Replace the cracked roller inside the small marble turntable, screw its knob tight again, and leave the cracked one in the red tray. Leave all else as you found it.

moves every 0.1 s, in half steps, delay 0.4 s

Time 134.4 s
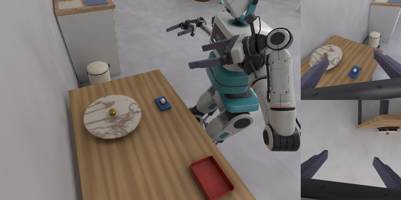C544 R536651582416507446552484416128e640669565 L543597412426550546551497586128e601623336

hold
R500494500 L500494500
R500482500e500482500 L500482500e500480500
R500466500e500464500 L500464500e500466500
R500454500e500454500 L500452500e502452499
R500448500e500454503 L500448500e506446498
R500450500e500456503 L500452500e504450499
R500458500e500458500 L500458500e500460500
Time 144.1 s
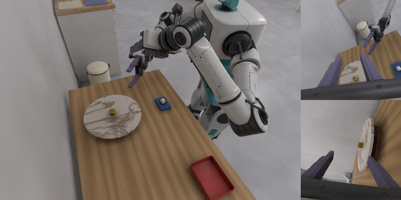C544 R468656449466500406500600500096e524623571 L483592408451559564586542528050e563605339

L445604518455556515500
L451610513452560514500
L455612506449566514500
L462612492447574511500
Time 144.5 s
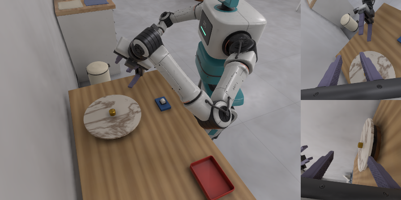C544 R468656449466500406500600500096e524623571 L467612412467573560582553480050e543610350

L468610477444578508500
L471600459441580505500
L476586450444576502500
L483570452456560500500
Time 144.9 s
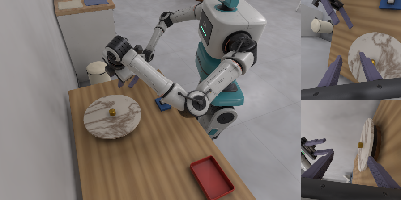C544 R468656449466500406500600500096e524623571 L458636414486590541553542426050e530610363

L488556461470542499500
L492538475483522499500
L495522491493508501500
L499510498
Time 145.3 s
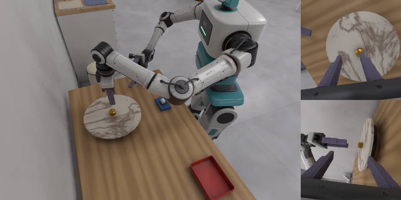C544 R468656449466500406500600500096e524623571 L453655405499600508504508400050e521606373

hold
hold
hold
L500508500
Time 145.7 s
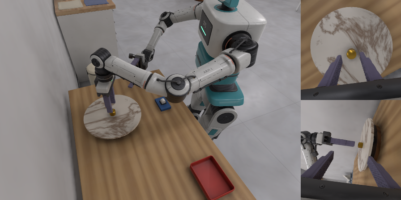C544 R468656449466500406500600500096e524623571 L451661402500600500493500400050e520607375

L500516500
L500526500
L499532498
L499532498
L500528500
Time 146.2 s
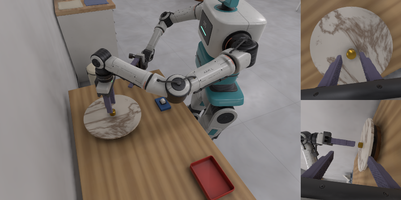C544 R468656449466500406500600500096e524623571 L451662402500600500493500400050e521608375

L503522500
L500512500
hold
hold
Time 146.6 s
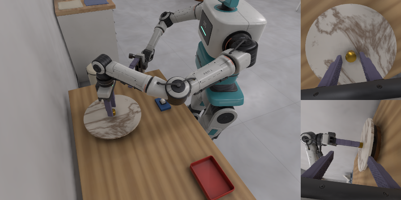C544 R468656449466500406500600500096e524623571 L451669401500600500493500400050e521611375

L500500500500500500460
L500500500500500500460
L500500500500500500460
hold
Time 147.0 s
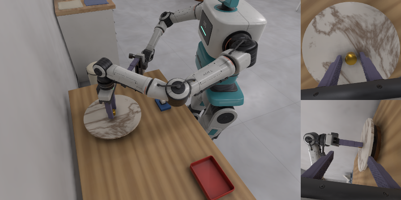C544 R468656449466500406500600500096e524623571 L451671401500600500493500400050e521611375

L500500500500500500460
L500500500500500500469
hold
hold
R497504497501498502500 L500500500500480500500
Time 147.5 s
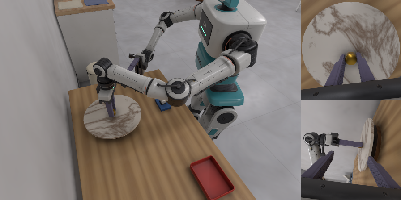C544 R468656449466500406500600500096e524623571 L451671401500600500493500400031e521611375

R494510490 L500500500500456500500
R492516481 L500500500502422499500
R489522475 L500500500502394499500e499514508
R488522473500498500500 L500500500500382500500
R488520471 L500500500500382500500
R490516472 L500500500500382500500
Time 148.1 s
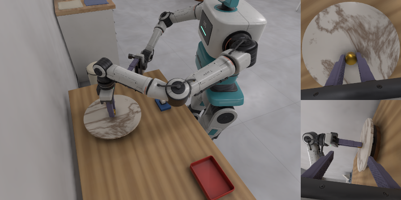C544 R467657447467500406499600500096e522623568 L451671401500600500515500401031e521612375

R492514478502500499500 L500500500500382500500
R494510487 L500500500502382499500
R496506493 L500500500500382500500e502516509
R499504496 L502500499500382500500
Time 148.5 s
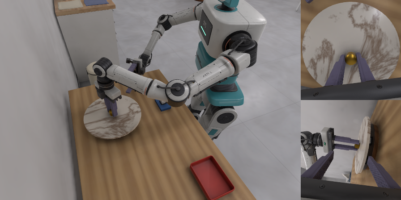C544 R465662441468500405499600500096e520626561 L451671401500600500585500447031e521614377

L502500499500382500500
L502500499500382500500
L502500499500382500500e502518512
L502500499500382500500
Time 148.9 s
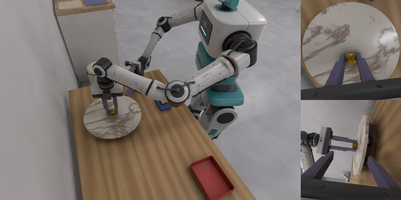C544 R464664439468501405500600501096e519626559 L451671401500600500598500522031e521616378

L502500499500382500500
L502500499500382500500e500502500
L503500500500380500500
L503500500500380500500e502498496
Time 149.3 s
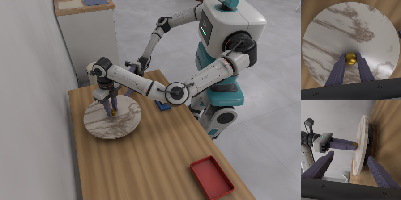C544 R464664438468501405500600501096e519626558 L451671401500600500535500594031e521620381

L503500500500382500500
L503500500500382500500e502498496
L501500502500382500500
L501500502500382500500e502498496
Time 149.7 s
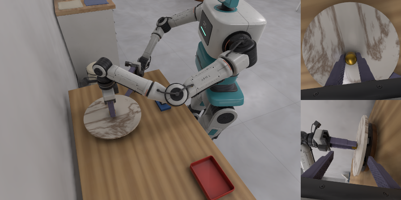C544 R464664438468501405500600501096e519626558 L451671401500600500449500586031e521621381

L501500502501382502500
L500500500501382502500
L500500500500388500500
L500500500500412500500
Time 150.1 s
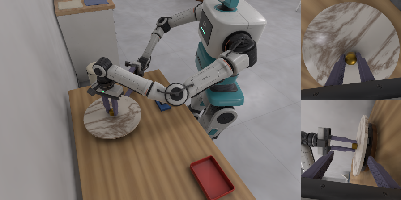C544 R464664438468501405500600501096e519627558 L451671401500600499401500515031e521620381

L500500500500440500500
L500500500500470500500
hold
hold
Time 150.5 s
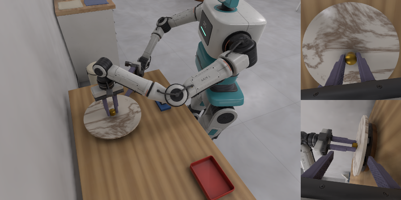C544 R464664438468501405500600501096e519627558 L451671401500600500423500436031e521622382

L500500500500500500510
hold
hold
hold
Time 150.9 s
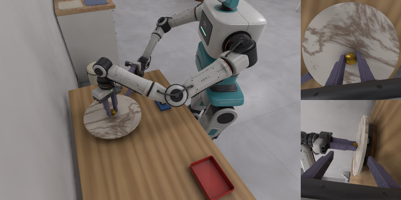C544 R464664438468501405500600501096e519627558 L451671401500600500437500423031e521623383

L500500500500504500500
L500500500500522500500
L500500500500544500500
L500500500500576500500
L500500500500604500500
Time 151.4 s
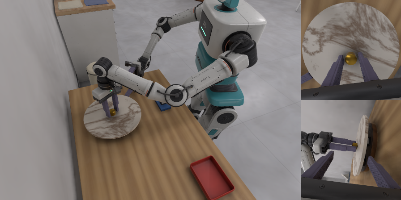C544 R464664438468501405500600501096e519627558 L451671401500600500436500423041e521622383

L500498500500616500500
L500498500500620500500
L500500500501620502500
L500500500501618502500e501492492
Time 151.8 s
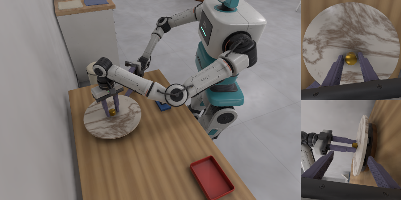C544 R464664438468501405500600501096e519627558 L451671401500600500410500457041e521620381

L500500500500618500500
L498500501500620500500
R500500500 L500500500500620500500
L500500500500618500500
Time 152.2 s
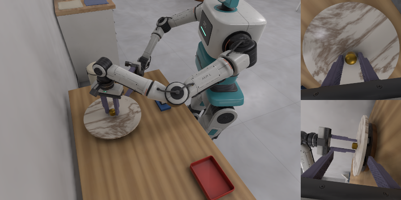C544 R464664438468501405500600501096e519626558 L452671401500600500410500543041e522618378

L500500500501618502500
L500500500501618502500
L500500500500620500500
L500500500500620500500
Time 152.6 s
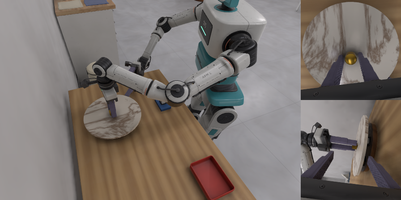C544 R464664438468501405500600501096e519626558 L452671401500600500477500597041e521615377

L500500500500618500500e500494497
L500500500500618500500
L500500500500620500500
L500500500500620500500
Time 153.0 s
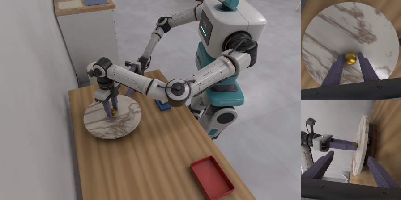C544 R464664438468501405500600501096e519626558 L451671401500600500561500579041e521612375

L500500500500618500500
L500500500500614500500
L500500500500590500500
L500498500501562502460
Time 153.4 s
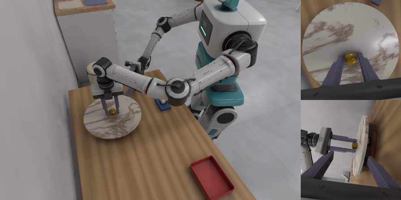C544 R464664438468501405500600501096e519626558 L451671401500600500600500502041e521610375

L500500500500532500500
L500500500500510500500
hold
L500500500500496500500
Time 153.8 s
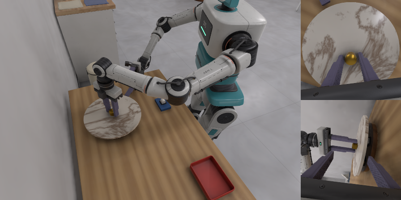C544 R464664438468501405500600501096e519626558 L451671401500600500575500434041e521608374

L500500500500472500500
L500500500500444500500
L500500500500414500500e501512504
L500500500500392500500
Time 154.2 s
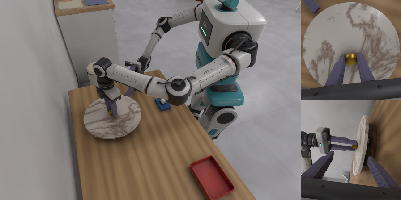C544 R464664438468501405500600501096e519626558 L451671401500600500569500427031e521608374

L500500500500382500500
L500500500502380499500
L502500499502380499500
L502500499500382500500
